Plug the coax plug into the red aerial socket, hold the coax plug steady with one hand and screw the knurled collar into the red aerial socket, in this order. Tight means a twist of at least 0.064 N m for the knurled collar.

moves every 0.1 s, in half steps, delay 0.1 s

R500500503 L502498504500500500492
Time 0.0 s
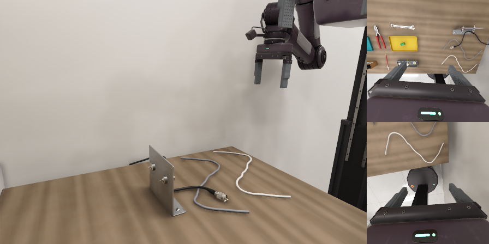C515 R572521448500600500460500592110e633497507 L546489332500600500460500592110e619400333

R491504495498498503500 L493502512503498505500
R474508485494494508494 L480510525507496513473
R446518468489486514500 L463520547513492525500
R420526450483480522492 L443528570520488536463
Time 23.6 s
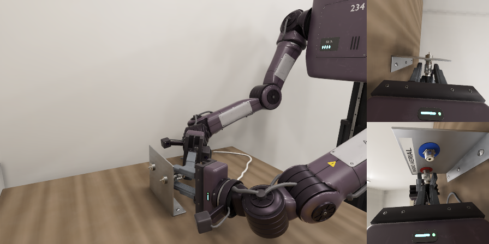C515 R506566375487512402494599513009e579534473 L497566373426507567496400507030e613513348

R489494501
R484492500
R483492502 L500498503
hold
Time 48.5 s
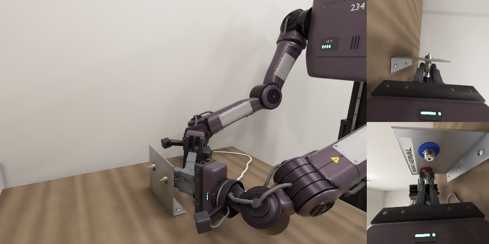C515 R506566375487512402494599513009e579533473 L497566373426507567497400506017e613515350

hold
hold
hold
L503498502488500493500
L500500503475500486500
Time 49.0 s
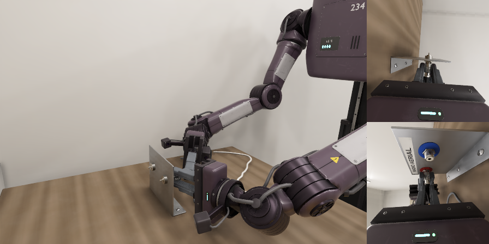C515 R506566375487512402494599513009e579533473 L497566373426511567495401510017e614514348

L500500503460502479500e506454454
L502500501450500473500
L502502501445500470500
L502502501445502470500
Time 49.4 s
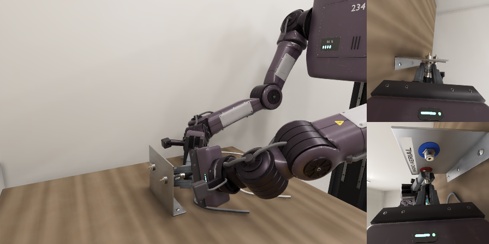C515 R506566375487512402494599513009e579534473 L497567373432547556476413544017e615502338

L503500502445502470500
L503500502445502470500
L504500501447502471500e437442532
L504500501447502471500
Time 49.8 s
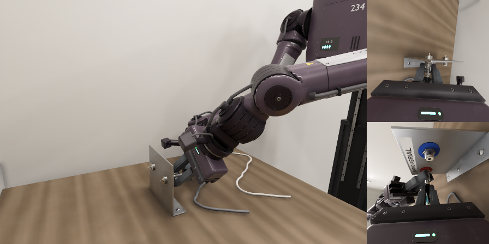C515 R506566375487512402494599513009e579534473 L497567372447580529459447574017e605489340

L503498500445502470500
L503498500445502470500
L503498500447500471500
L503498500448500472500
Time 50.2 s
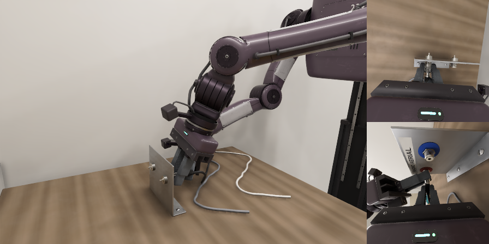C515 R506566374487512402494599513009e579534473 L498568371468594491452492587017e589481359

L503498500457502477500
L503496500470502484511
L502494501483500492500
hold
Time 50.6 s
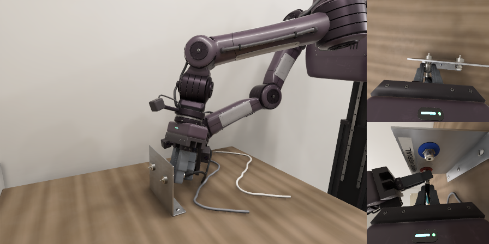C515 R506566375487512402494599513009e579533473 L498568370481593467453521586017e582482386

hold
hold
hold
hold
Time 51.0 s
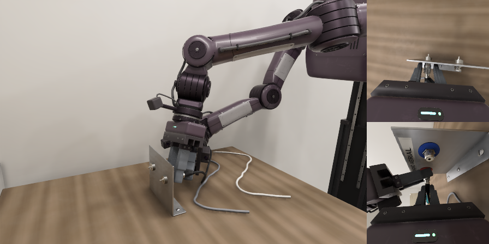C515 R506566375487512402494599513009e579533473 L497567371481593467453521586028e582482388

L510500503511500506500
L509500505521500512500
L506498499530500516500
L503500505544502524500
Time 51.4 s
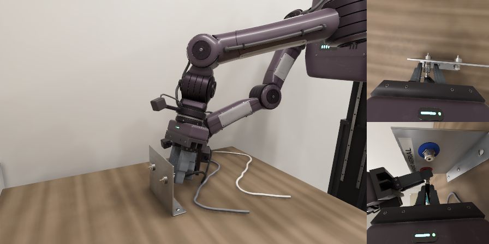C515 R506566375487512402494599513009e579534473 L497568371474594480452505588028e585480369

L501498506557500532500
L502496504564500535500e579536386
L501496506566500536500
L499496507567500537500
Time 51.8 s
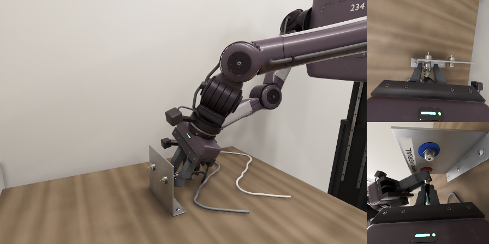C515 R506566375487512402493599513009e579534473 L497567372451585521457456579028e602487343

L499496507567500537500
L499494504567500537500
L500494503566500539500
L500494503566500539500
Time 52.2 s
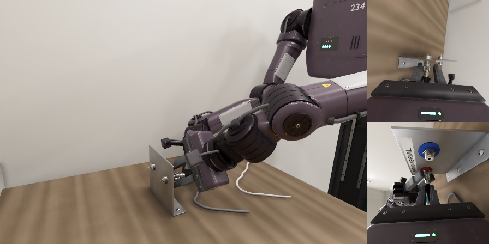C515 R506566375487512402493599513009e579534473 L497566373433549556475414545028e615502338

L500496503563500536500
L503498502551500529500
L505498504537500521492
L505498504520500510500
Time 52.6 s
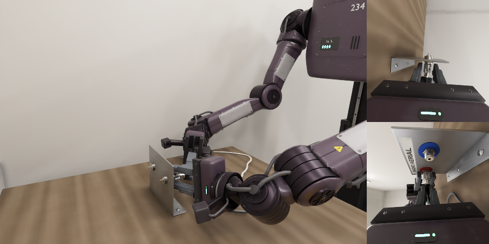C515 R506566375487512402493599513009e579534473 L496565373427510567495401509028e614514349

hold
hold
hold
L502498504500500500492
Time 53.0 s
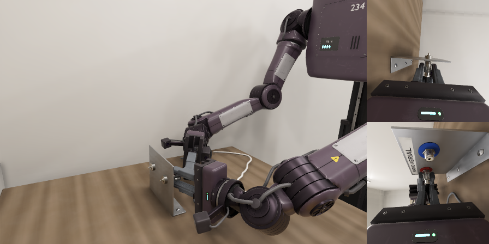C515 R506566375487512402494599513009e579534473 L497565373427507567496400506020e613514350

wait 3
L502498504500500500493
hold
hold
L500498503488500493500
L500500503474500487500
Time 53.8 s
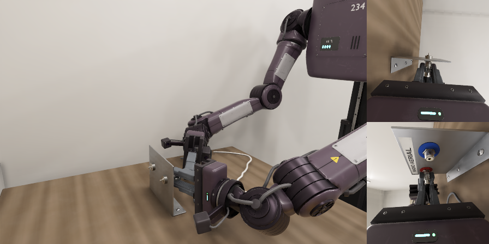C515 R506566375487512402494599513009e579534473 L497566373427508567496400507017e614514349

L500500503460500479500e511458453
L500500503450500473500
L502502501445500470500
L502502501445500470500
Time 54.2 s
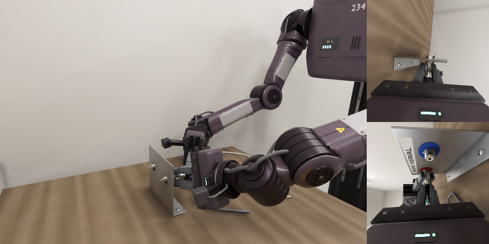C515 R506566375487512402494599513009e579534473 L497566373431542559478410539017e615502339

L502500501447500471500
L502500501447502471500e449442516
L502500501447502471500
L502500501445502470500
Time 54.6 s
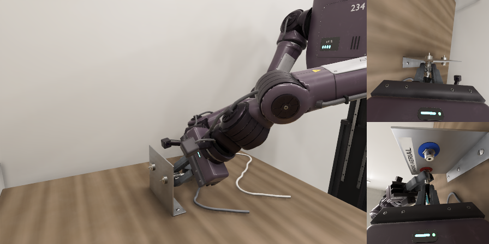C515 R506566374487512402494599513009e579534473 L497567372445577533461441571017e605490341

L503500500445500470500e421452572
L503498500447500471500
L503498500447502471500
L503498500448502472500
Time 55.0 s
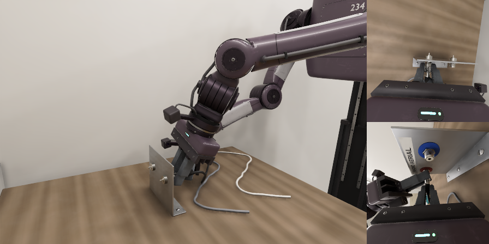C515 R506566375487512402494599513009e579533473 L498568371465594496452486587017e589481359

L503498500457500477500
L503498500470500484511
L502494501483502492500
L500494503
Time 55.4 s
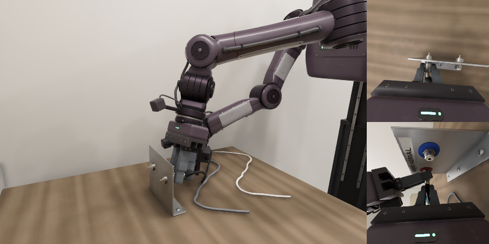C515 R506566375487512402494599513009e579533473 L498568371481593468453520586017e582482385

hold
L508500503
L509502502509500505500
L509500502518500509500
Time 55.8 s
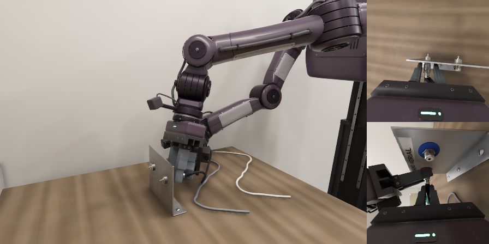C515 R506566375487512402494599513009e579533473 L497568371480593469454519586028e582482382

L507498501526500515500
L503500505541500522500
L501500506555500530500
L501498506564500535500
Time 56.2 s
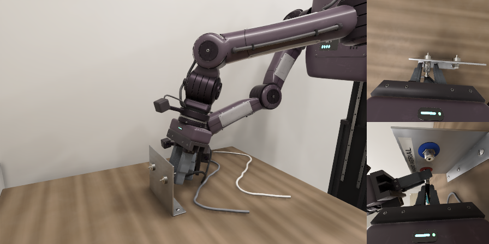C515 R506566375487512402494599513009e579534473 L497568372467594492453491588028e592482355

L501496506566500536500e583548407
L499496507567500537500
L498496509567500537500
L499494504567500537500
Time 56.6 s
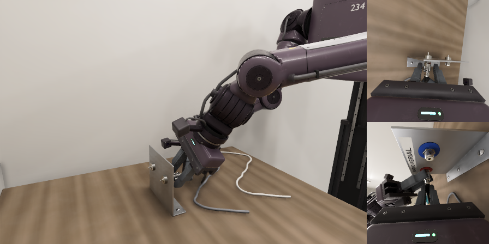C515 R506566374487512402494599513009e579534473 L497567373444576535462440570028e610494339

L499494504567500537500
L502496504566500539500
L502496504564500538500
L503496502554500532500
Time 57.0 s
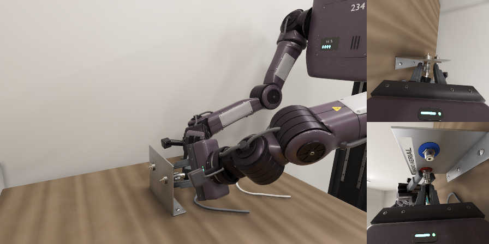C515 R506566374487512402494599513009e579534473 L497566373429533562483406531028e616509343

L502498504540500524492
L503500505521498512500
L505500504508498503500
L504498501502500501492
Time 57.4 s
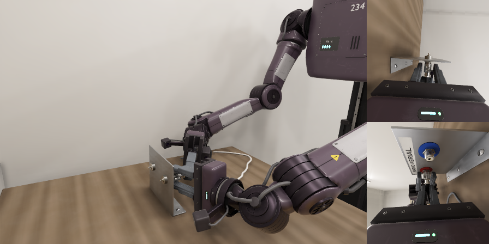C515 R506566375487512402494599513009e579534473 L497565373426507567496400507020e614515350

hold
L502498504500500500492
hold
hold
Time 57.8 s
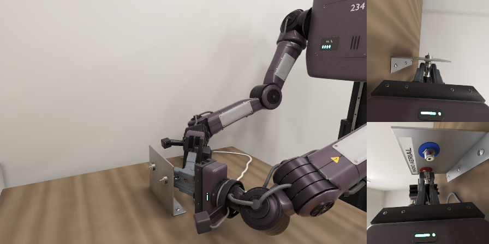C515 R506566374487512402494599513009e579534473 L497566373426507567497400506017e613515350

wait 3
L500498503488500493500
L500498503474500485500
L500500503460500479500e510458455
L500500503450500473500
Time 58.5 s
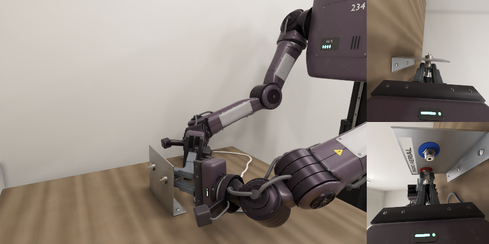C515 R506566374487512402494599513009e579534473 L497566373428521565489403520017e616510343

L502502501447500471500
L502500501447500471500
R500498503499500502500 L502500501445500470500
L502500501445502470500
